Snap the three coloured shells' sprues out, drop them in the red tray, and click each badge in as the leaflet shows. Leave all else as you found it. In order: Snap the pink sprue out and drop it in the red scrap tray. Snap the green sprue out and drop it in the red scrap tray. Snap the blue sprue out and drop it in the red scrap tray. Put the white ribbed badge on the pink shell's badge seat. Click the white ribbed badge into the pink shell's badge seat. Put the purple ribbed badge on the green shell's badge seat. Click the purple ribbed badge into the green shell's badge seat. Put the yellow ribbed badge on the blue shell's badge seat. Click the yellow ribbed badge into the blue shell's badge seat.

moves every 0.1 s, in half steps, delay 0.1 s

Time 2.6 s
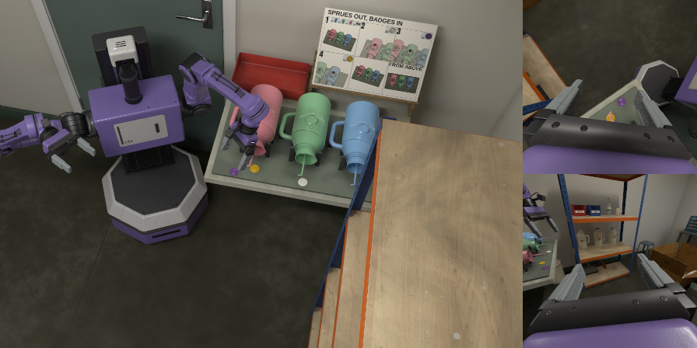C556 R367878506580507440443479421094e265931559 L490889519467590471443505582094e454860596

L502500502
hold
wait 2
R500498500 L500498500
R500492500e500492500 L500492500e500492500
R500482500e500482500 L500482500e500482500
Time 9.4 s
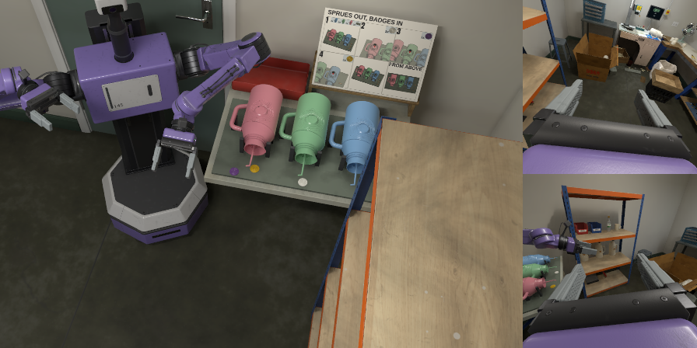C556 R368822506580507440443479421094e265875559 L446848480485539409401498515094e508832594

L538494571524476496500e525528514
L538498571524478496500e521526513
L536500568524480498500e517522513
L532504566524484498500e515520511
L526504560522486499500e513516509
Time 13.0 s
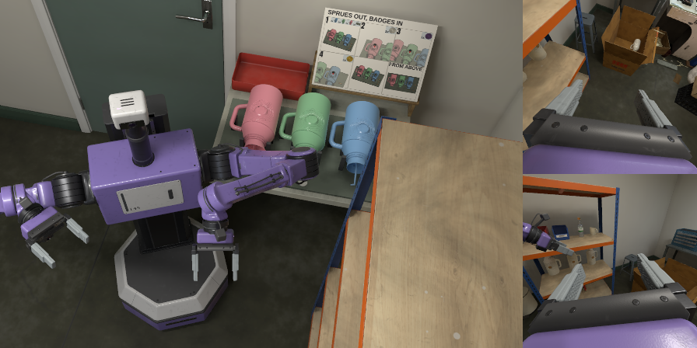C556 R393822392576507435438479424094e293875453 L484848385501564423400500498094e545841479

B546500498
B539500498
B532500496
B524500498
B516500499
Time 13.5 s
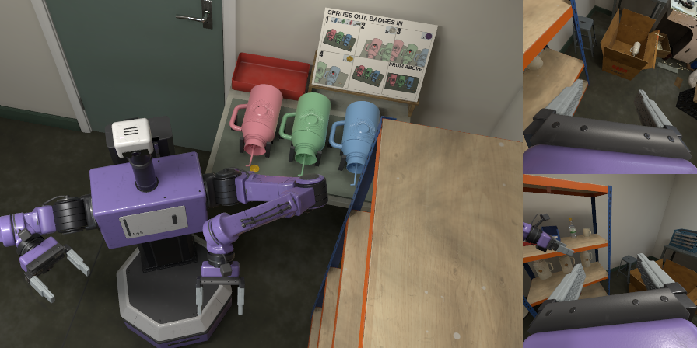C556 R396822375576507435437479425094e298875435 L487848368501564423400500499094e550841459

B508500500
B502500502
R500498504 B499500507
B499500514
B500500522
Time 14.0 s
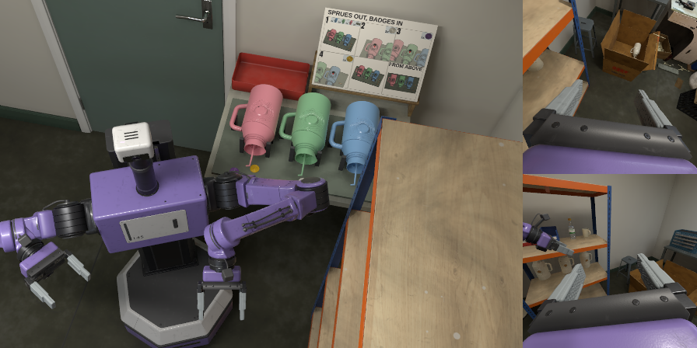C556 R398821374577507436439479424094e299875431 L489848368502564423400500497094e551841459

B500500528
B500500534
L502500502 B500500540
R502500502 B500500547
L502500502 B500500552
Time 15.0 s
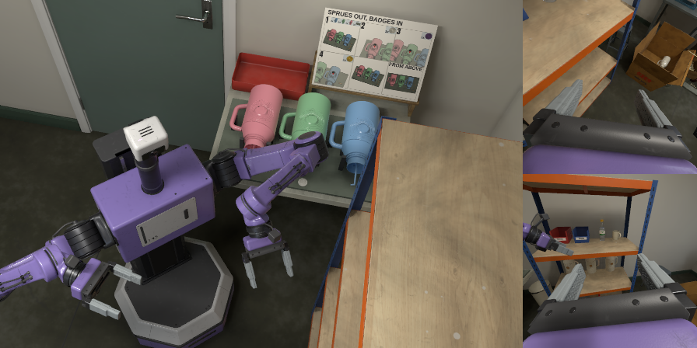C556 R439822371594507468470479407094e325875390 L526848399530564429408500461094e550841506

B500500578
R502498500 B500500581
B500500583
B500500585
B500500587
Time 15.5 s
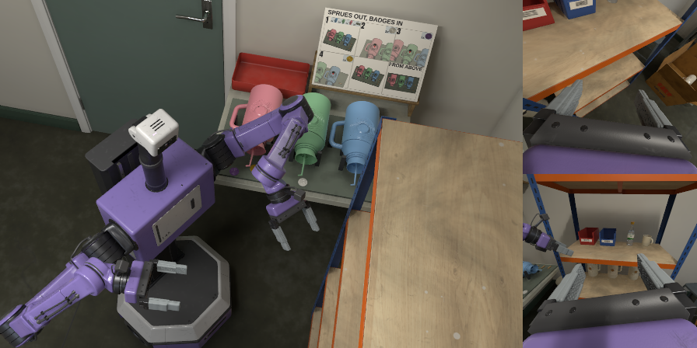C556 R471822380600507497499479402094e357874364 L545848432550564441424500436094e537841541

B500500588
B500500588
B500500588
B500500587
B500500586
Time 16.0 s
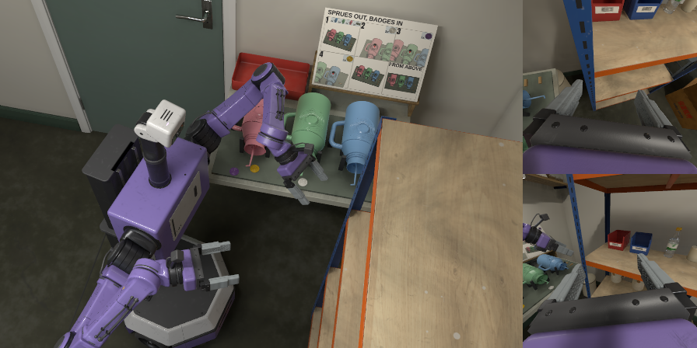C556 R501822400595507529530479407094e397874348 L555848473566564460448500415094e512841574

B500500584
B500500582
B500500579
R498500500 B500500576
B500500572
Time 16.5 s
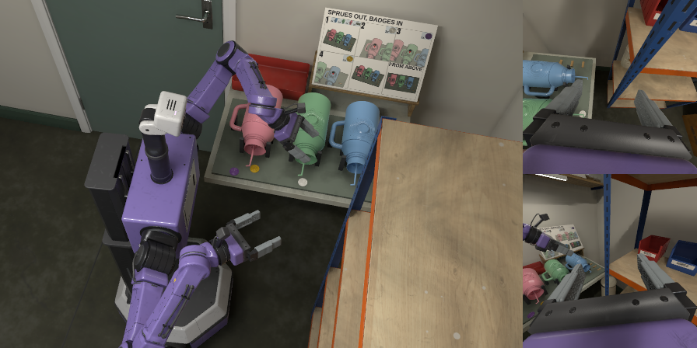C556 R522822428581507558558479421094e437874346 L551848515575564483478500402094e481841596

B500500567
B500500563
B500500558
L500498498 B500500553
B500500547
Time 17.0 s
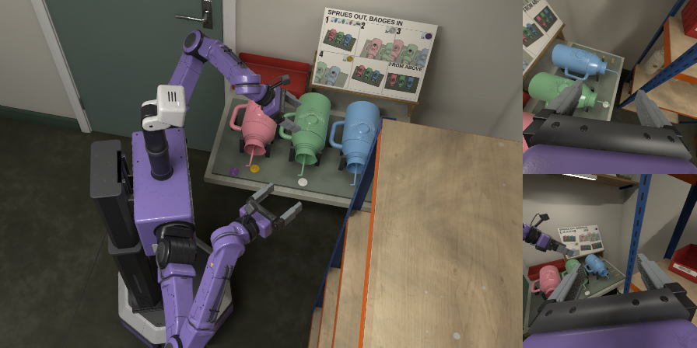C556 R531822451567507574574479436094e467874352 L540848541577564500499500400094e454841605

R500500498 B500500541
B500500534
B500500528
L500500498 B500500522
R498500498 B500500516
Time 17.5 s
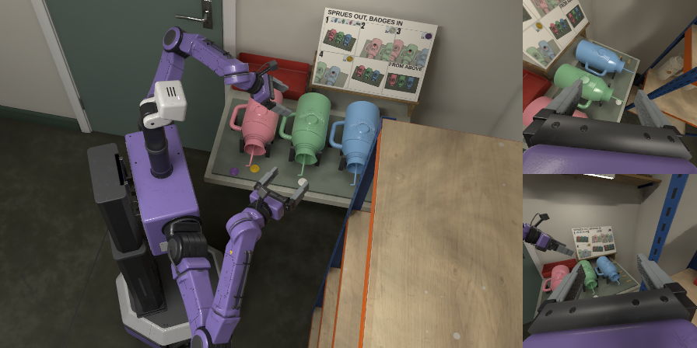C556 R534822462559507581580479443094e482875358 L533848553576564508510500400094e439841608

L502500498500502500500 B500500508
hold
R500500498
hold
hold
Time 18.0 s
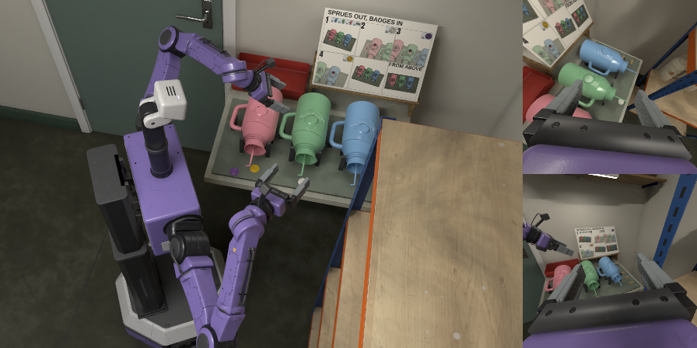C556 R534822463558507581581479445094e484875359 L533848554576564508510500401094e437841608

hold
L490520493498488498460
L481540485494476498460
L471562476492464498464
L466572474490458495500
L464578472490456495500
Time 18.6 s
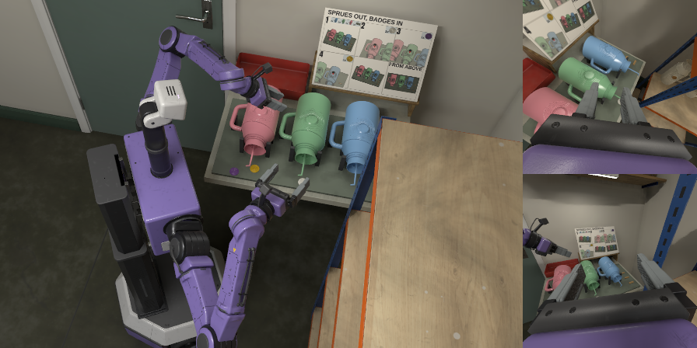C556 R534822463558507581581479445094e484875359 L530855551576564516524497403040e439839607

L462580474490454495500
L462580472490454495500
L460582471490452495500
L460582469490452495500
L460582471490452497500
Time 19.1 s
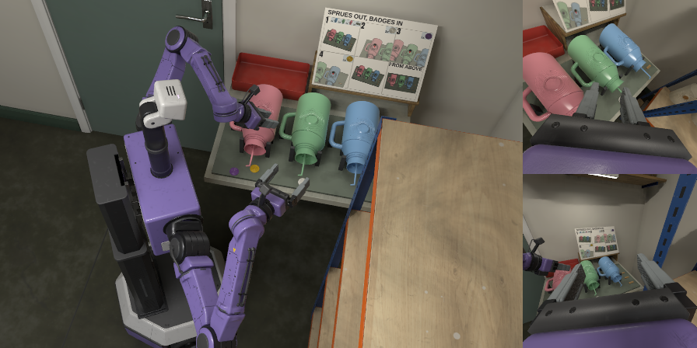C556 R534822463558507581581479445094e484875359 L522872546569563536554488417040e448833600

L460582471490454497500
L460582473488454495500
L460584473488454495500
L459584475490452495500
L459586477490452497500
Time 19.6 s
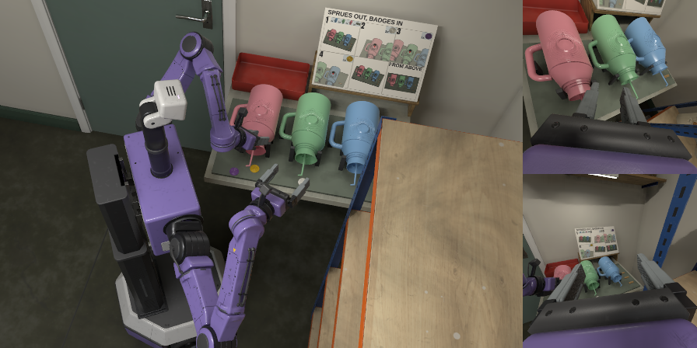C556 R534822463558507581581479445094e484875359 L513889540556564552578480440040e463831588

L459586481490454497500
L463588488488454495500
L464588494490456495500
L472576502490460495500
L480562507492470498500
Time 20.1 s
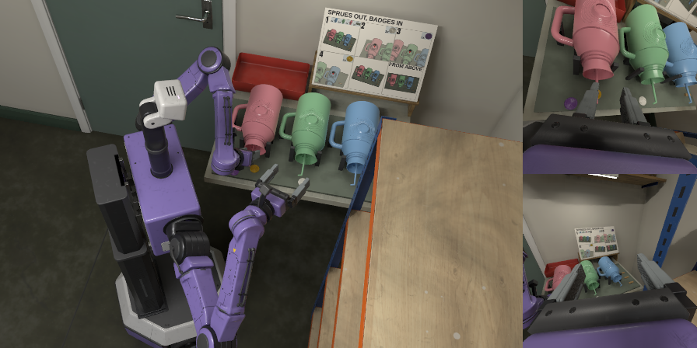C556 R534822463558507581581479445094e484875359 L505908537537567564593474473040e476838578

L490538507494480500500
hold
hold
L498500500500500500500
hold
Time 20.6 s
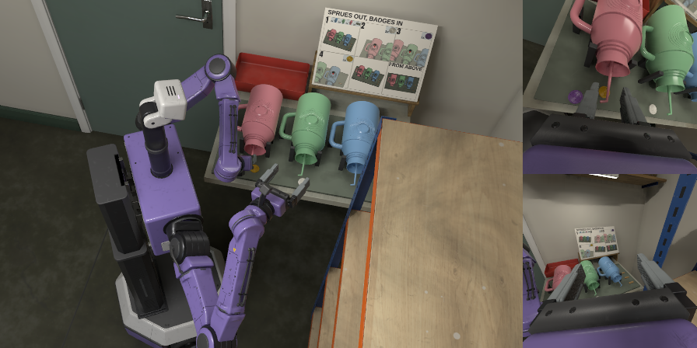C556 R534822463558507581581479445094e484875359 L504913538532568566595473482040e478842578

hold
hold
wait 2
L509518517
L516534531
L520544539
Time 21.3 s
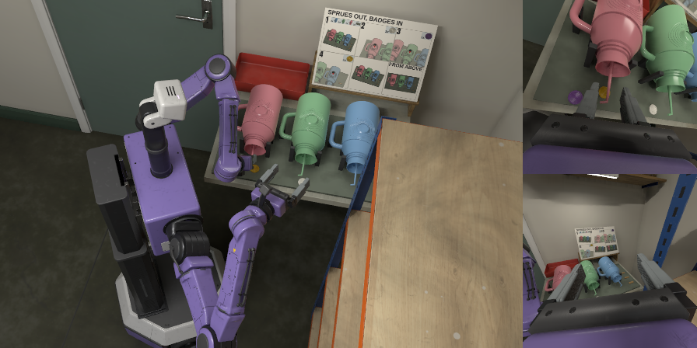C556 R534822463558507581581479445094e484875359 L505915540532568566595473482040e478843580

L518542539
L512530527
hold
hold
L500500500500500500460
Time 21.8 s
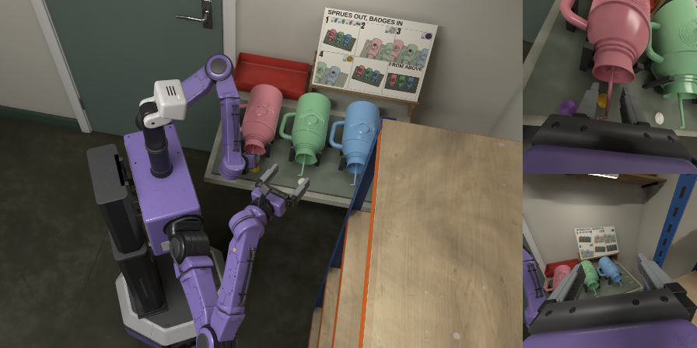C556 R534822463558507581581479445094e484875359 L507921545532568566595473482039e478847583

hold
hold
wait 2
L499500492
L495500482
L492500463
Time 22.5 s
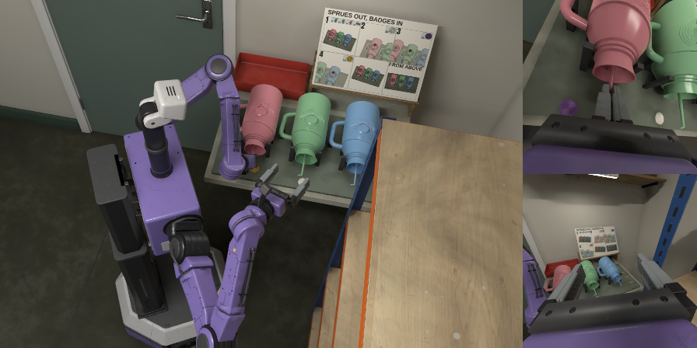C556 R534822463558507581581479445094e484875359 L507921544532568566595473482006e478847582

L489498445
L488498435
L488500435
L491500451
hold
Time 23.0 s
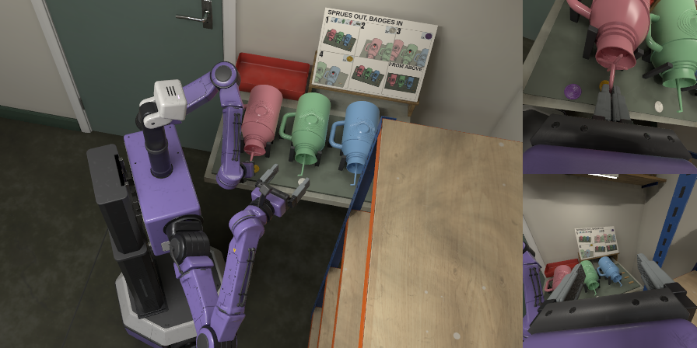C556 R534822463558507581581479445094e484875359 L505921532532568566595473482006e484848572

hold
hold
hold
hold
L498466496502504500500
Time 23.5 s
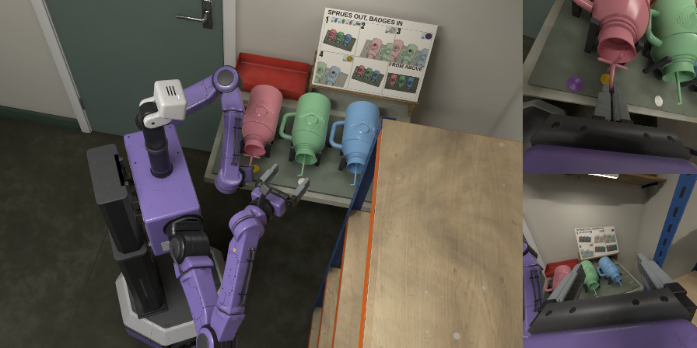C556 R534822463558507581581479445094e484875359 L505921531532568566595473482006e485848571

L494428494502510502500
L494392498502514504500
L492374507502516506500
L496370530504516506500
L499376552504516506500
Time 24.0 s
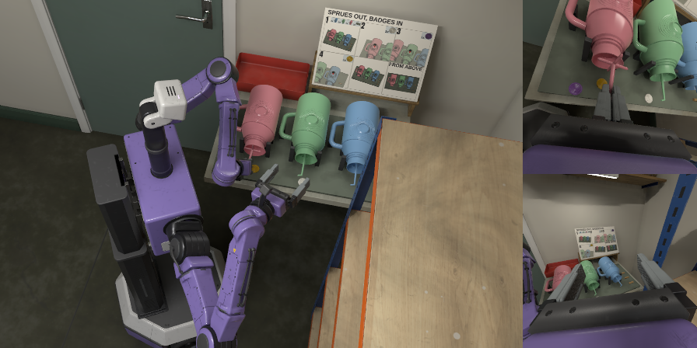C556 R534822463558507581581479445094e484875359 L504904531535569563594476474006e475835576

L505392580504516504500
L510412601504518504500
L513436619504518504500
L514456629506518506500
L518474635506518506500
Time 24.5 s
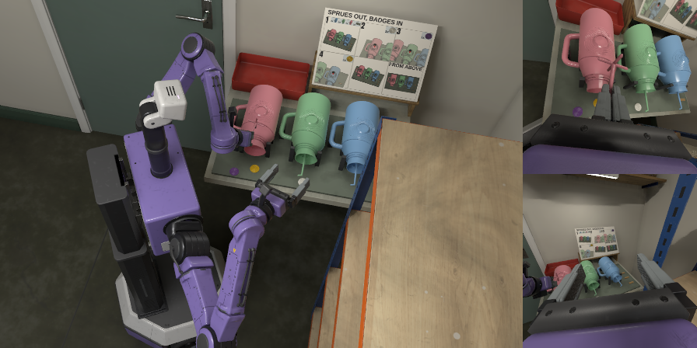C556 R534822463558507581581479445094e484875359 L505884550541569560590480462006e452831596

L519486639506516506500
L519498639504516504500
L519508639504516504500
L519516639504518504500
L519522639504518504500
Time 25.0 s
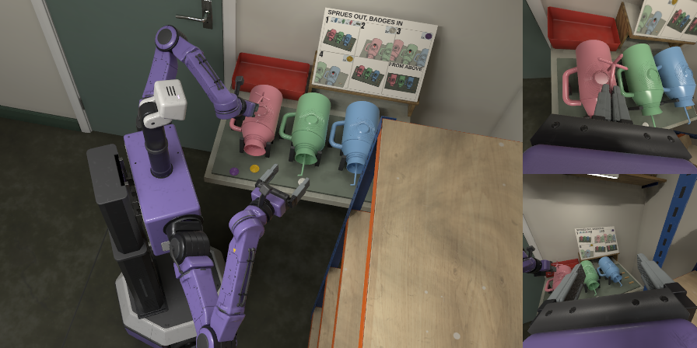C556 R534822463558507581581479445094e484875359 L510883581545570556585485449006e428845612

L519526639504518504500
L521530640504518506500
L521534638506518506500
L521536638506516506500
L520538635506516504500
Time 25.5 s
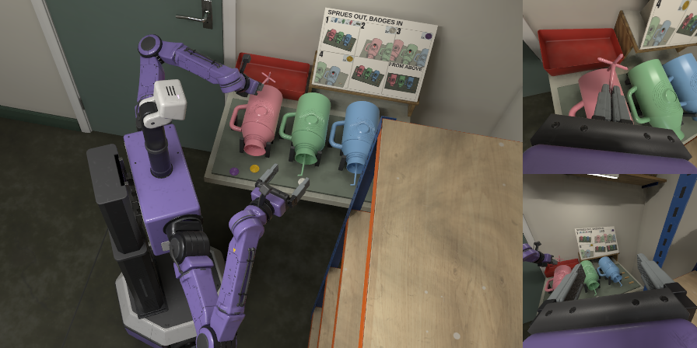C556 R534822463558507581581479445094e484875359 L514888606549570551579489439006e412863616

L520540635504516504500
L520544635504518504500
L520550633504518504500
L520558630504518504500
L518570623504518506500
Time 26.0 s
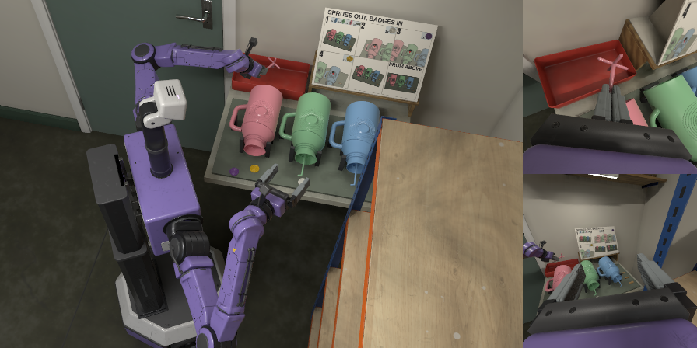C556 R534822463558507581581479445094e484875359 L519896634553571546571493430006e407871616

L517588609504518506500
L514602595504518506500
L511618573504516504500
L507624555504516504500
L504616532504514504500
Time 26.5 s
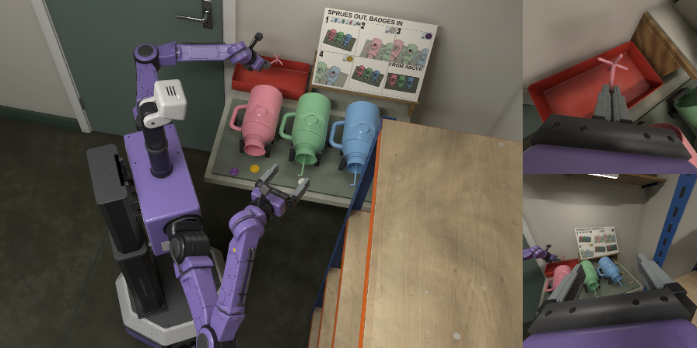C556 R534822463558507581581479445094e484875359 L522915654555573541562498421006e410871617

L501594518502512504540
L500562506502508502540
L500532502500504500540
L500512500500502500511
hold
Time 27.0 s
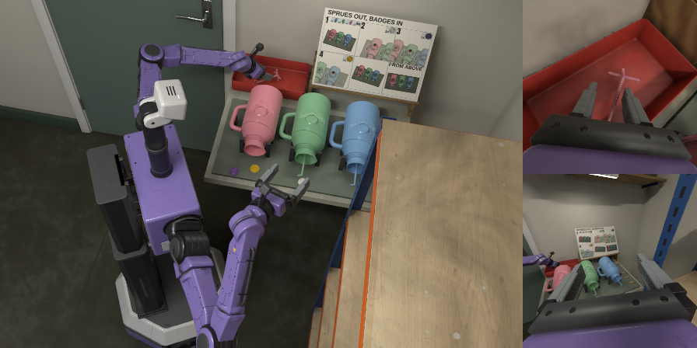C556 R534822463558507581581479445094e484875359 L522930657557573538556500417056e412871617

hold
hold
hold
hold
L518472499494496498484
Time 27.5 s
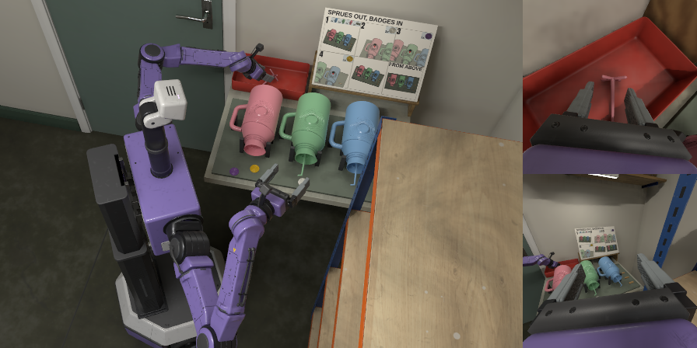C556 R534822463558507581581479445094e484875359 L522931657557573538556500417056e412871617

L538442498488494495500
L559412492484490493500
L568398478481488491500
L569396456479486491500
L564400436477486491500
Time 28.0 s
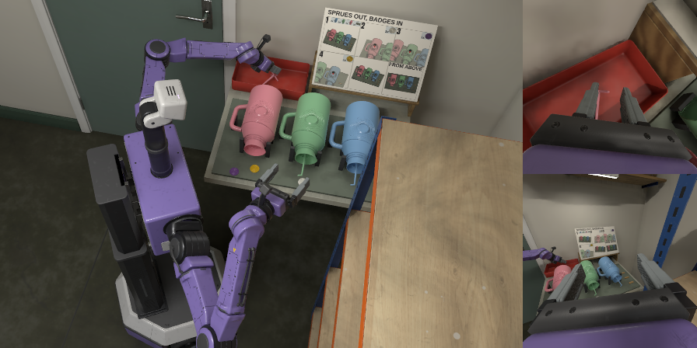C556 R534822463558507581581479445094e484875359 L533915654558574534561488422040e420864617

L556416411477488491500
L547430393477488491500
L536450378477488491500
L526462369477488491500
L517478363477488491500
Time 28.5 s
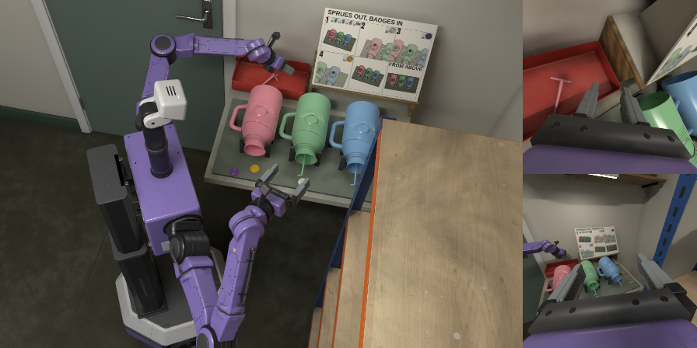C556 R534822463558507581581479445094e484875359 L542901633560575526567471431040e425857616

L509488360477488491500
L503496360477486491500e510496499
L499502360477486491500
L497510360477488491500
L495512359477488491500
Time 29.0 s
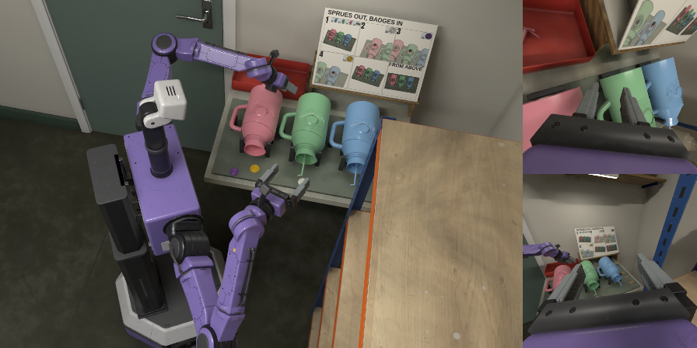C556 R534822463558507581581479445094e484875359 L543900603563575520570456444040e428856615

L493514359477488491500
L493516359477488491500
L493518359477488491500
L495518359477488491500
L497520362477488491500
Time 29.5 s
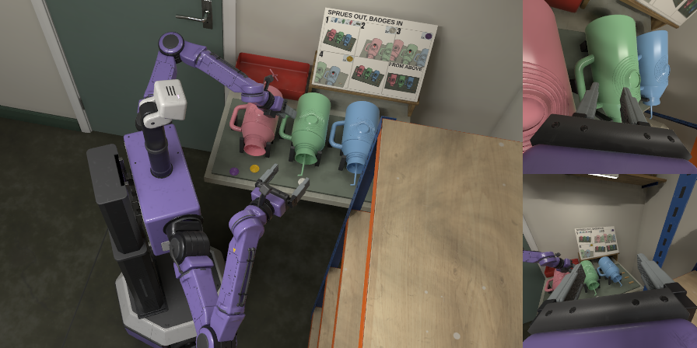C556 R534822463558507581581479445094e484875359 L542903574567573514571443459040e436852613

L501520362477488491500
L503524362477488491500
L507528362477488491500
L512534367475488490500
L522540375477488491500
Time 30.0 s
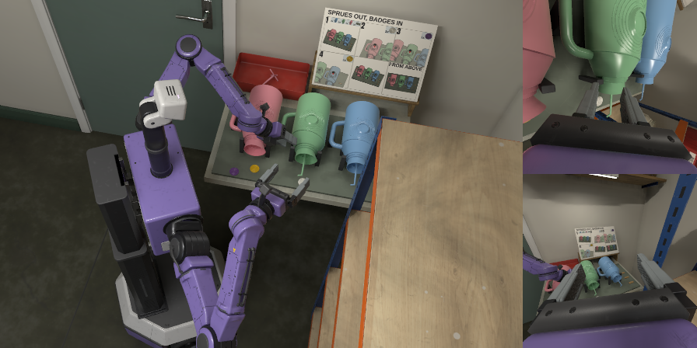C556 R534822463558507581581479445094e484875359 L543908546571570509570433475040e454849606

L530542402478490493500
L534542434484492495500
L524530465490496495500
L513516487
L504504498
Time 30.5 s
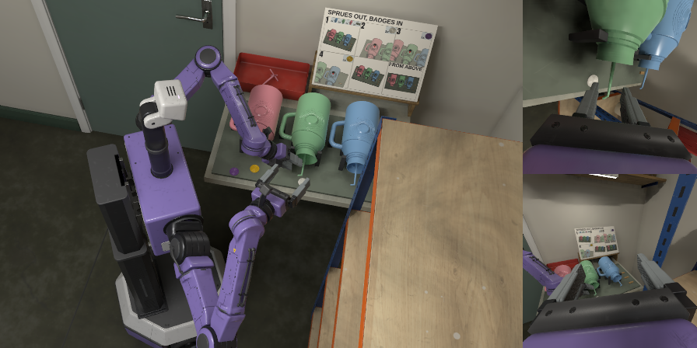C556 R534822463558507581581479445094e484875359 L548915532573568506568428487040e467853598

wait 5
L500498502
hold
hold
L500500502
hold
